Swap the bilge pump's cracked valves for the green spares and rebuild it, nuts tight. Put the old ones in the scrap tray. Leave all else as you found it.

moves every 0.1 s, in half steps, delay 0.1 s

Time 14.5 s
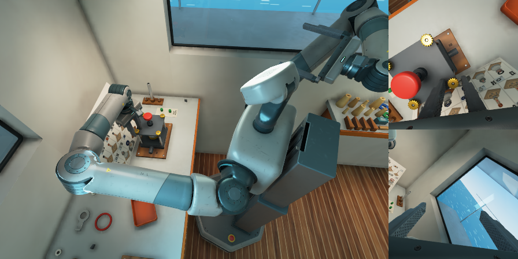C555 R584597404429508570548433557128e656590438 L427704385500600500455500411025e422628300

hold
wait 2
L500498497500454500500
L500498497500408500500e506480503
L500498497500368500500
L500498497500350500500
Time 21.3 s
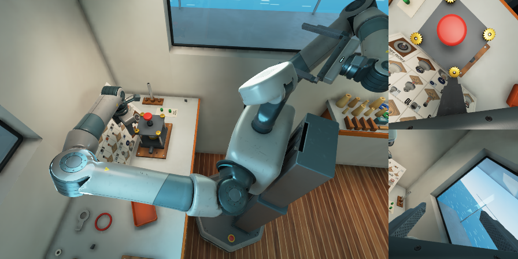C555 R583597403429508570548433557128e655590438 L422703381500600501570501429000e423621297

hold
hold
L500500500
L514496511
L530496524
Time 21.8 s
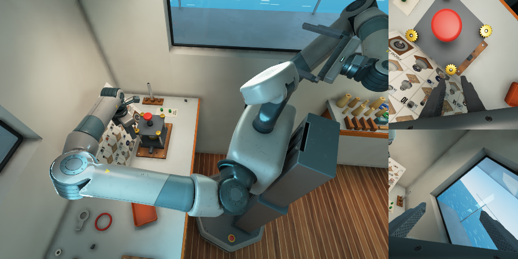C555 R584597404429508570548433557128e655590438 L422703380500600500570500429036e423621296

L536496529
L531498528
L521500518
hold
hold
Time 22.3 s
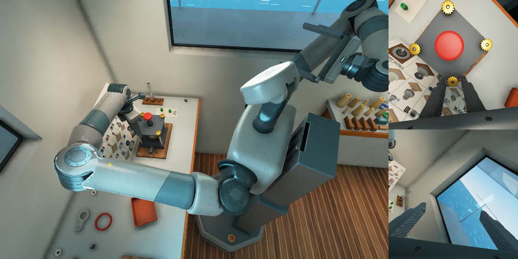C555 R584597404429508570548433557128e656590438 L426703384500600500570500429036e424621301

hold
L501498499500500500464
hold
L503498497500500500500
hold
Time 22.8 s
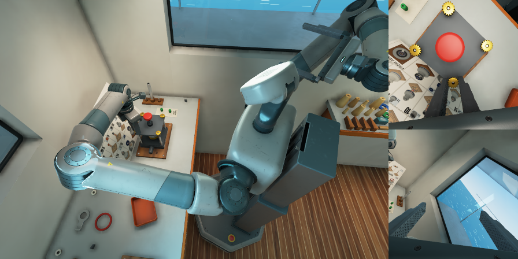C555 R584597404429508570548433557128e656590438 L427703385500600500570500429024e424621301

hold
hold
L503480497
L504464496500502500500
L507450482500516500500
L514450463500532500500e507474462
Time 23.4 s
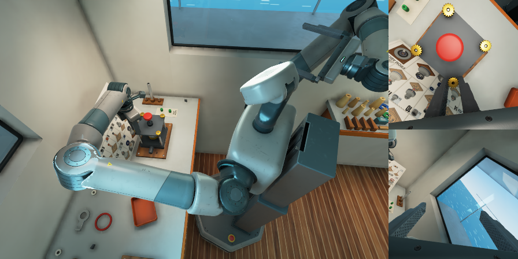C555 R584597404429508570548433557128e656590438 L427700385500600500570500428024e424620301

L524472431500546500500
L530504404500552500500
L535548394500554500500
L533586398499554499500
L530614409499554499500e484568428
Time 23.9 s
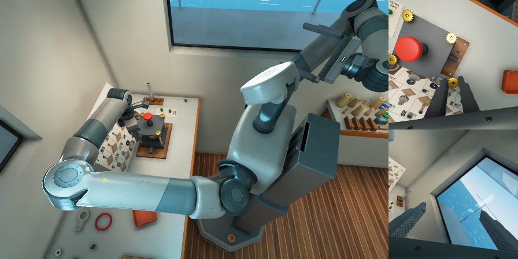C555 R584597404429508570548433557128e655590438 L431699370499600501545501411024e424618288

L528628421499554499500e484574442
L525636432500554500500e486578452
L524640439500554500500e487582465
L519642452500554500500e487586476
L515638465500552500500e489584489
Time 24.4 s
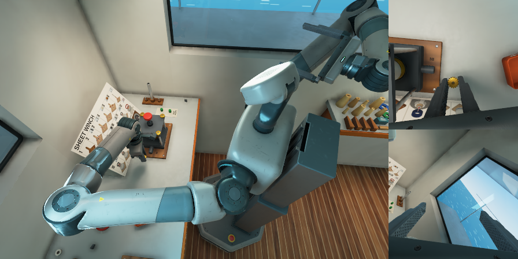C555 R584597404429508570548433557128e655590438 L436727355500600500507500400024e421636276

L511608477500538500500e492566500
L506572489
L504536496
L503516497500502500516
L501504499
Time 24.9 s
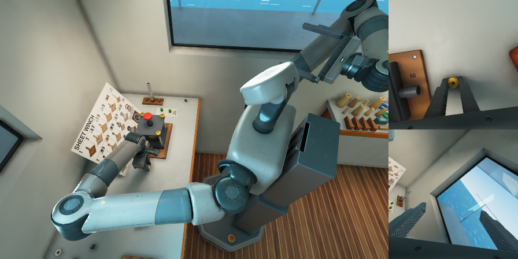C555 R584597404429508570548433557128e655590438 L438742353500600500490500400024e419645275

hold
hold
hold
hold
hold
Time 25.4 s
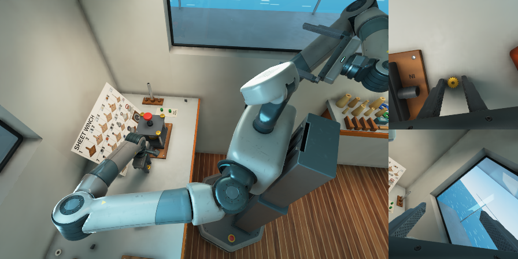C555 R584597404429508570548433557128e655590438 L437743353500600500490500400040e419645276

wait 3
L501482499
L501460501
L504422510
L509390520
L517370534e510422521
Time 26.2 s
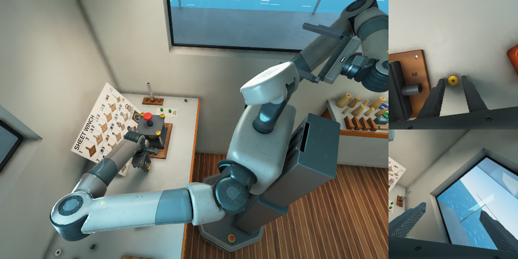C555 R584597404429508570548433557128e655590438 L437738353500600500491500400040e420642275

L524364547500500500497e512414537
L533366558e513414549
L539370566e515418562
L544378575e516424572
L547384583e519428583
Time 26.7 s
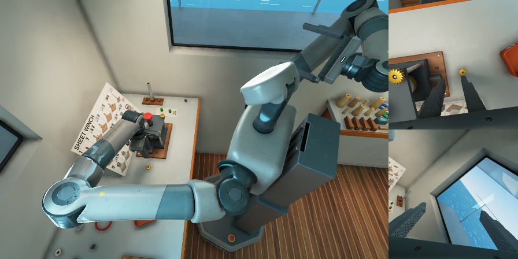C555 R584597404429508570548433557128e655590438 L442713362500600500491500400037e422627281

L549398596e522436597
L547410609e525444609
L546432621e526458624
L543452630e529472633
L539480637e529490638
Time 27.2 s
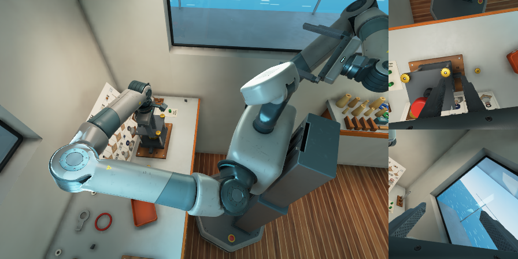C555 R584597404429508570548433557128e655590438 L451693383500600500491500400037e427613306

L533506637e531506637
L526534619
L519556595
L510566558
L504564530
